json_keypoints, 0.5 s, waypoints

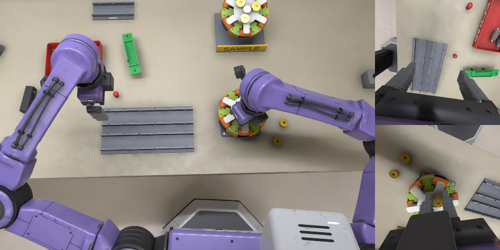R 423 -14 96, 0 0 -100, -56 83 0, 24. L 437 362 177, 0 0 -100, 100 8 0, 94. Base. Camera 142 132 963, 29 1 -96, 5 -100 0
{"right": {"points": [423.4, -14.4, 215.5, 435.3, -32.5, 95.5, 410.8, 3.7, 95.6]}, "left": {"points": [437.7, 361.7, 297.2, 494.2, 365.9, 177.1, 380.5, 357.2, 177.4]}, "base": [0.0, 0.0, 0.000]}

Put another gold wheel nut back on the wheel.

{"right": {"points": [422.4, -12.0, 215.3, 429.4, -30.9, 95.3, 414.7, 7.0, 95.4]}, "left": {"points": [437.6, 361.6, 297.3, 494.1, 365.8, 177.2, 380.4, 357.1, 177.5]}, "base": [0.1, 0.0, 0.000]}
